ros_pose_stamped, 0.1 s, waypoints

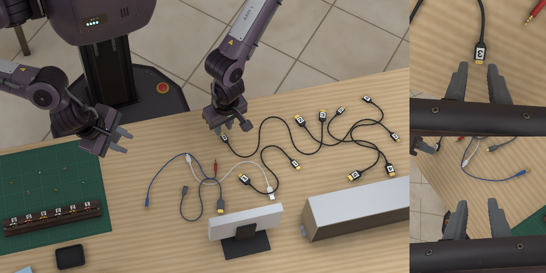R 471 -62 216, 6 49 -87, 70 -64 -32, 26. L 430 213 40, 0 -2 -100, 18 -98 2, 24. Camera 1206 -150 1686, -42 17 -89, 34 94 2
right_pose: {position: {x: 0.4707, y: -0.0625, z: 0.2159}, orientation: {x: -0.898, y: -0.359, z: -0.121, w: 0.224}}
right_gripper: {position: 0.0256}
left_pose: {position: {x: 0.4301, y: 0.2131, z: 0.0401}, orientation: {x: 0.996, y: 0.090, z: 0.000, w: 0.009}}
left_gripper: {position: 0.0244}

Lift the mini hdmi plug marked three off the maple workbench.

right_pose: {position: {x: 0.4692, y: -0.0608, z: 0.2158}, orientation: {x: -0.897, y: -0.361, z: -0.122, w: 0.226}}
left_pose: {position: {x: 0.4301, y: 0.2132, z: 0.0369}, orientation: {x: 0.996, y: 0.090, z: 0.001, w: 0.006}}
left_gripper: {position: 0.0236}
